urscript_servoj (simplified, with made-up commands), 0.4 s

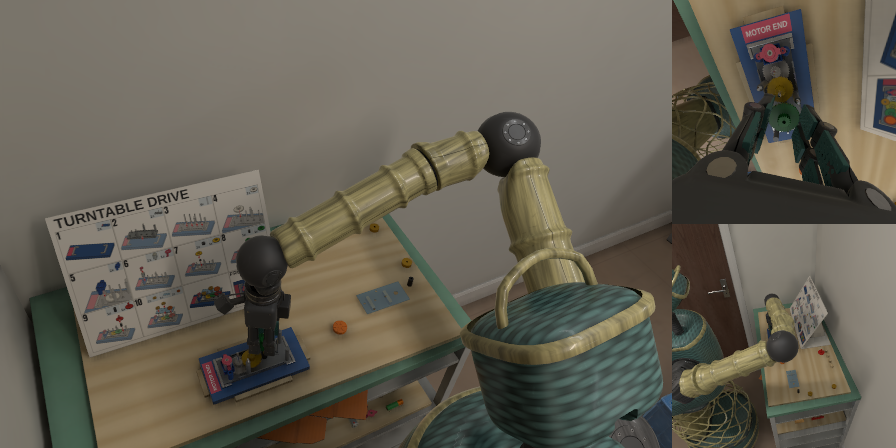R joints 118 9 77 113 -66 -73 34, 508 192 111, 0 0 -100, 89 -45 0, 35. Torso joints 484. Camera -80 359 1059, 63 -32 -71, -37 -92 8
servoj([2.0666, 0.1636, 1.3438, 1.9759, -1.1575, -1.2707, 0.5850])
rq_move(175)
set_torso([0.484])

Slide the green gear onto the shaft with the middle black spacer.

servoj([2.0614, 0.1594, 1.3312, 1.9797, -1.1677, -1.2571, 0.5900])
rq_move(181)
